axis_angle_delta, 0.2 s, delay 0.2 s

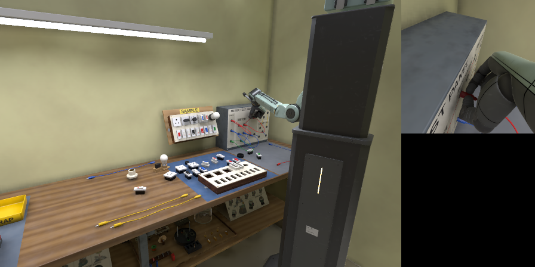R 439 611 221, 13 44 -89, 96 -28 0, 0, tips 22 43 129, 24 67 131, 8 54 76, -13 52 67. Base. Camera -1071 -145 551, 74 62 -26, 65 -76 0

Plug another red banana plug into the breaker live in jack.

position: 0.1 1.0 0.2; rotation: 0.86 -0.29 0.41 0.3; thumb: 0.4 2.3 -1.4; index: 0.5 -2.3 -1.7; middle: 0.0 0.0 0.0; ring: 0.0 0.0 0.0
